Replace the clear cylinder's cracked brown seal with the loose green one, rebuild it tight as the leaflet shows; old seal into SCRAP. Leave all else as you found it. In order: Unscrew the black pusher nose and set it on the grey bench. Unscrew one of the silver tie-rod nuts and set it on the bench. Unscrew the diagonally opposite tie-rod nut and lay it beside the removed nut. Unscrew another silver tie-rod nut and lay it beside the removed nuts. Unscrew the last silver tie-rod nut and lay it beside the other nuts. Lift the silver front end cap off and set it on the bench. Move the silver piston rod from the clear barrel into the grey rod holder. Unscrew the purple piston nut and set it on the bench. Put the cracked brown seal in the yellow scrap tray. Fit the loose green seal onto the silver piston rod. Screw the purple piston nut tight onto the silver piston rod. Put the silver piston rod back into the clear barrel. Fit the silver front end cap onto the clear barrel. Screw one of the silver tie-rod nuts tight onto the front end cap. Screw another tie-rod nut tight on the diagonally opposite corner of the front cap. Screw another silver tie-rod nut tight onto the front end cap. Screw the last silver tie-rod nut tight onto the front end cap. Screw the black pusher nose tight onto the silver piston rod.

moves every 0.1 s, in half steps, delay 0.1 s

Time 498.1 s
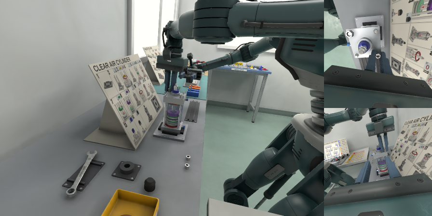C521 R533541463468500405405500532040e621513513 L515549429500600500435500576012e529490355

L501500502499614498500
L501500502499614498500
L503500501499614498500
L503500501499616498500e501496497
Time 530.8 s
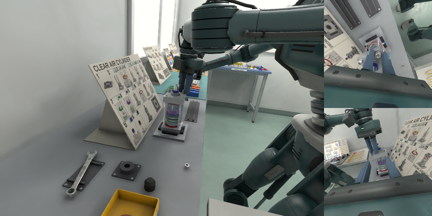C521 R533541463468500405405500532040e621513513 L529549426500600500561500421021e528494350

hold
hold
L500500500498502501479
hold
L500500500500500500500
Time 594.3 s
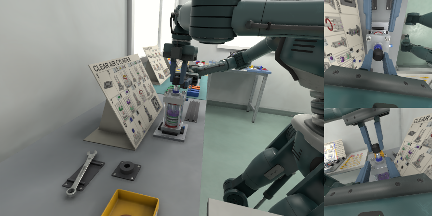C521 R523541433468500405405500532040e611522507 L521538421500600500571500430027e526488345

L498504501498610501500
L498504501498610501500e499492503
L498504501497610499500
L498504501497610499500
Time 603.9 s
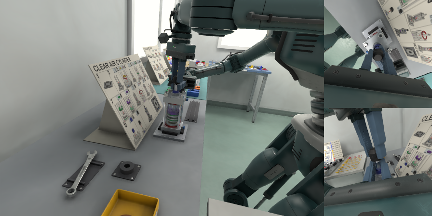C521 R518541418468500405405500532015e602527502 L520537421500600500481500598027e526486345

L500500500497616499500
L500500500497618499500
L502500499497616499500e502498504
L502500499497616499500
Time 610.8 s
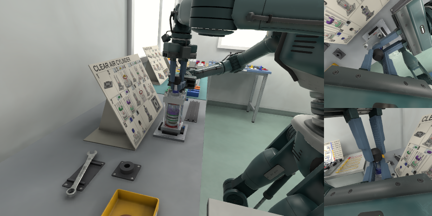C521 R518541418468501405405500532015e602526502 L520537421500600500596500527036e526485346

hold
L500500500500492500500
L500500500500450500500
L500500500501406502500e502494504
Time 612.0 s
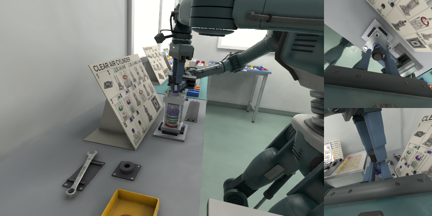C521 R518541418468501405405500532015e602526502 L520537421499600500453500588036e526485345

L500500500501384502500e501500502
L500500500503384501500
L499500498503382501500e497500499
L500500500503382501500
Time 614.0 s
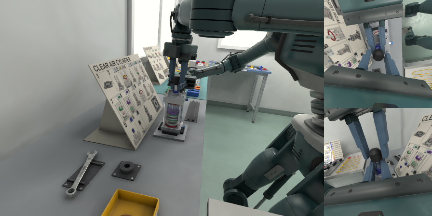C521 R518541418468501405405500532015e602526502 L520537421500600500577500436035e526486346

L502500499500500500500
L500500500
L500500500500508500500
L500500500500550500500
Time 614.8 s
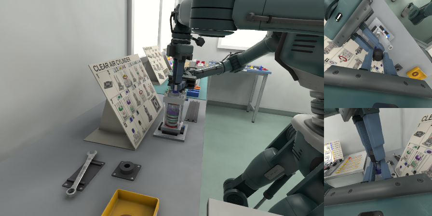C521 R518541418468500405405500532015e602527502 L521537421500600500507500400027e526486345

L500500500497618499500e499496503
L500500500497616499500
L500500500496616500500
L500500500496618500500e500496504
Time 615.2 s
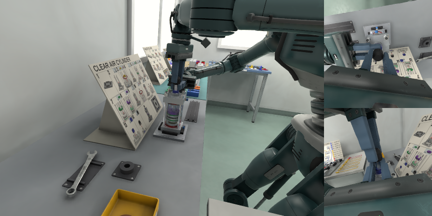C521 R518541418468500405405500532015e602527502 L521537421500600501426501432027e526486345

L500500500496618502500
L500500500498618501500
L498500501498616501500e499496503
L498500501498616501500
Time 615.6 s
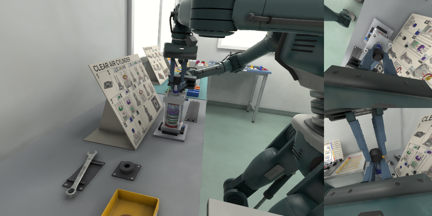C521 R518541418468500405405500532015e602527502 L520537421501600500401501515027e526486345

L500500500498618501500
L500500500498616501500
L500500500498616501500e499496503
L501500502498618501500
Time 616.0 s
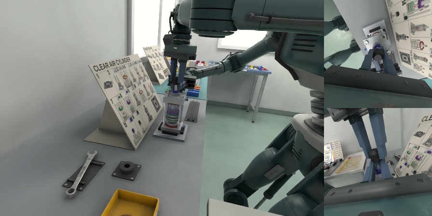C521 R518541418468500405405500532015e602526502 L520537421500600500450500587027e526486345

L501500502498618501500
L500500500497618499500e498498501
L502500499497616499500
L502500499497616499500
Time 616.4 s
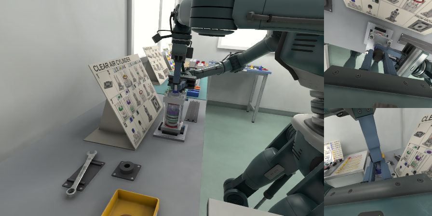C521 R518541418468500405405500532015e602526502 L520537421500600501546500589027e526486345

L502500499497616499500e499496503
L500500500496616500500
L499500498496610502510
L499500498498568501509
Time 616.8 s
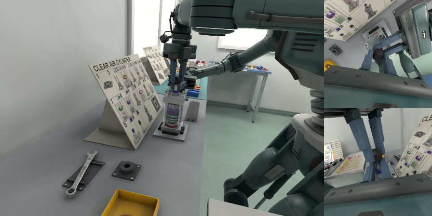C521 R518541418468500405405500532015e602526502 L520538421500600500595500533032e526485345

hold
L500500500500504500500
L500500500500492500500
L500500500500450500500e498496501
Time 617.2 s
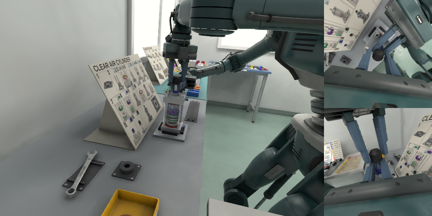C521 R518541418468501405405500532015e602526502 L520538421500600500597500525036e526486345

L500500500501406502500
L500498500501386502500
L502500499503384501500e498498501
L500500500503384501500
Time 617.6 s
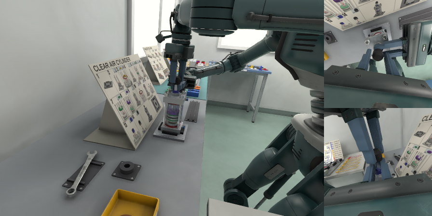C521 R518541418468501405405500532015e602526502 L520538421500600500541500591036e526485345

L500500500501382502500
L500500500500382500500e499500503
L500500500503384501500
L500498500503384501500e497500499
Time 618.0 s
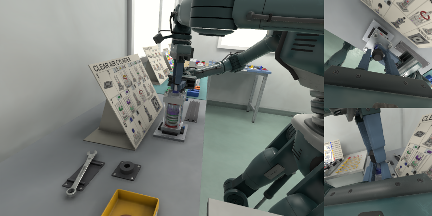C521 R518541418468501405405500532015e602526502 L520538421500600500454500589036e526486346

L502500499503384501500
L500500500501382502500e498498501
L500500500502382499500
L500500500502384499500e498500501
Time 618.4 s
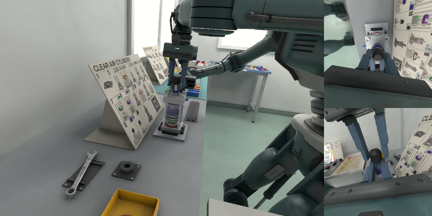C521 R518541418468501405405500532015e602526502 L520538421500600500405500530036e526486346

L502500499501384502500
L500498500501384502500
L500500500503384501500e498500501
L500500500503384501500
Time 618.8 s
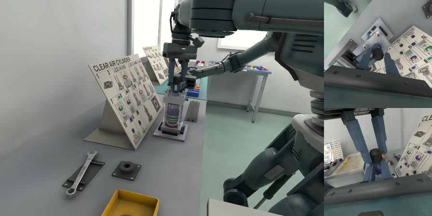C521 R518541418468501405405500532015e602526502 L520538421499600500416499445036e526486346

L500500500503382501500e498498501
L502500499503382501500
L502500499503382501500
L500500500502384499500e498498501
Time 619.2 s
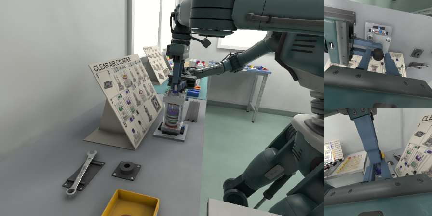C521 R518541418468501405405500532015e602526502 L521538421499600500491500400036e526486345

L498500501502384499500
L500500500501384502500
L502500499501390502464
L502500499503432501500
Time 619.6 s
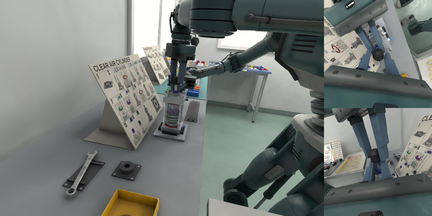C521 R518541418468501405405500532015e602526502 L520538421500600500570500429032e526487346

L500500500500476500500
L500500500500496500500e499492498
L500500500500508500500
L500500500500548500500
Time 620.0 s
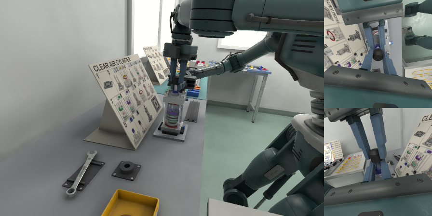C521 R518541418468501405405500532015e602527502 L520538421500600500576500435027e526486346

L500500500500588500500
L500500500497606499500
L500500500497610499500e499496503
L500500500497608499500
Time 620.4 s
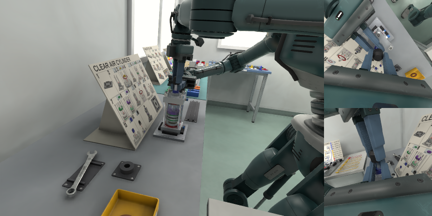C521 R518541418468500405405500532015e602527502 L520538421500600500512500401027e526486345

L500500500497608499500
L500500500497608499500
L500500500496610500500e500494504
L500500500496610502500
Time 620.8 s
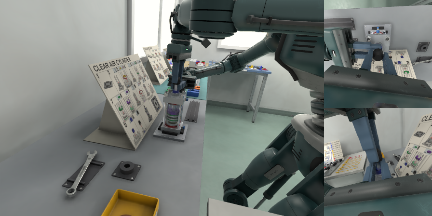C521 R518541418468500405405500532015e602527502 L521538421500600501434501424027e526486345

L500500500496608502500
L500500500496610502500
L498500501496610502500e500494504
L498500501498608501500
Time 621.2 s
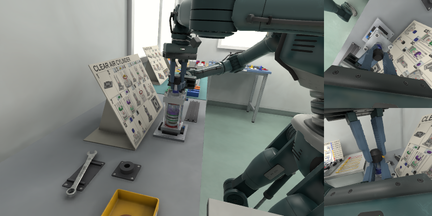C521 R518541418468500405405500532015e602527502 L520538421501600500400501508027e526486345

L500500500498608501500
L500500500498610501500
L500500500498610501500e498496501
L500500500498608501500
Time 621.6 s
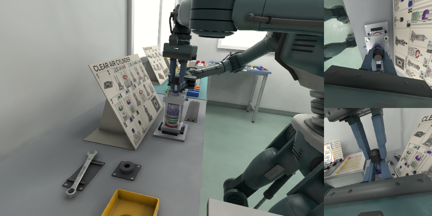C521 R518541418468500405405500532015e602527502 L520538421500600500439500579027e526486346

L500500500498610501500
L500500500498610501500e498498501
L501500502499604498500
L501500502499566498500
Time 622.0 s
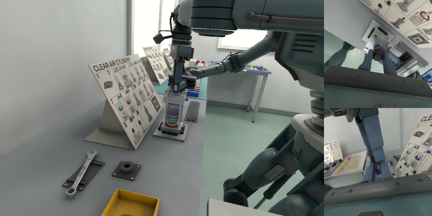C521 R518541418467500406406500533015e603527502 L520538421500600500510500600027e526486345

hold
hold
hold
R501498497501498502525
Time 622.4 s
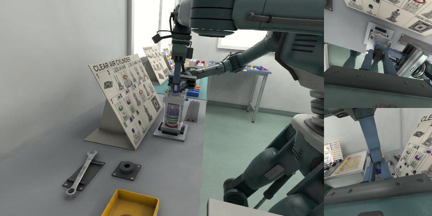C521 R518541418467500406406500533015e603527502 L520538421500600500514500599027e526486345

hold
hold
hold
L500498500500500500500
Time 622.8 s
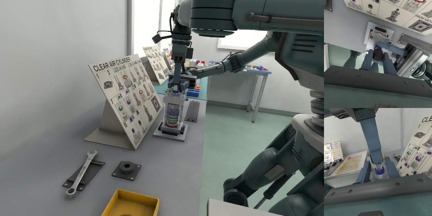C521 R518541418468500405405500532040e602526502 L520538421500600500515500599027e526486346

L500498500
R504502512
R509502529
R515502549
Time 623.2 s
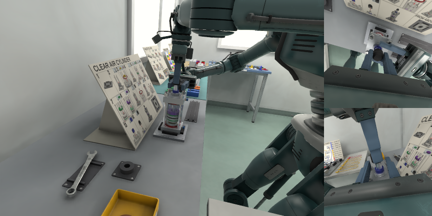C521 R519541421468500405405500532040e604526503 L520538421500600500515500599027e526486346

R523500563
R526500573 L500500500
R525500575 L500504500
R525500571 L500508500
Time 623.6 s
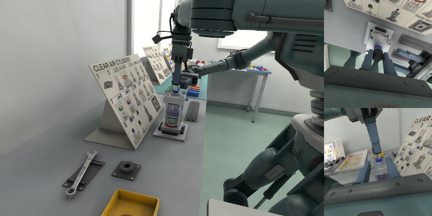C521 R524541436468500405405499532040e612521508 L520539421500600500515500599027e526486346

R523500567 L500508500
R518500554 L500506500
R512500535
R505500518
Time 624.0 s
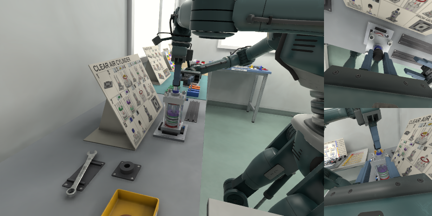C521 R528541448468500405405499532040e617518511 L520539421500600500515500599027e526487346

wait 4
L500500500
hold
hold
hold
L500500500500500500523
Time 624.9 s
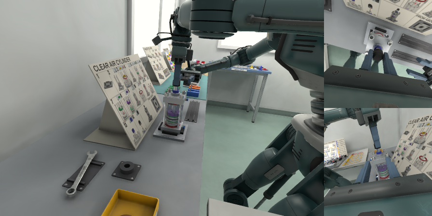C521 R528541449468500405405499532040e617518511 L520539421500600500515500599027e526487346

hold
hold
hold
hold
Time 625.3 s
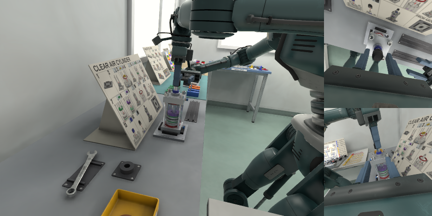C521 R528541449468500405405499532040e617518511 L520539421500600500515500599050e526487346

L500482500
L502458499
R501500502 L506436490
L511424478
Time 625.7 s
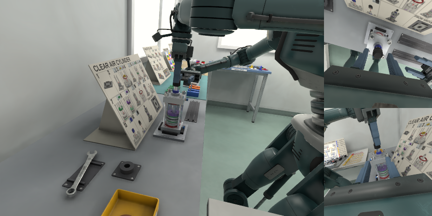C521 R528541449468500405405499532040e617518511 L521533421500600500515500599050e526483345

R500500500 L517424464
L522434452
L518452458
L511472474e500478475
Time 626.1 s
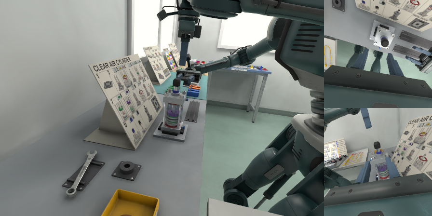C521 R528541449468500405405499532040e617518511 L524518412499600500515500599050e525477337

L505488488e501486488
L502496495
hold
L500500500
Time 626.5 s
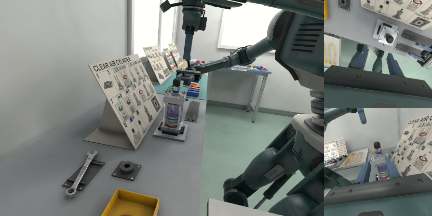C521 R528541449468500405405499532040e617518511 L525515409500600500515500599050e525475335

hold
hold
hold
hold
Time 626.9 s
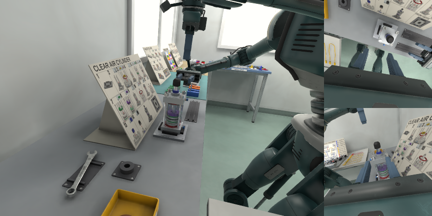C521 R528541449468500405405499532040e617518511 L525515409500600500515500599050e525475335

hold
hold
hold
hold
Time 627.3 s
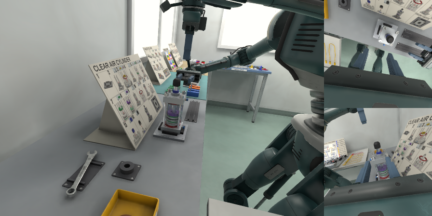C521 R528541449468500405405499532040e617518511 L525515409500600500515500599050e525475335

done
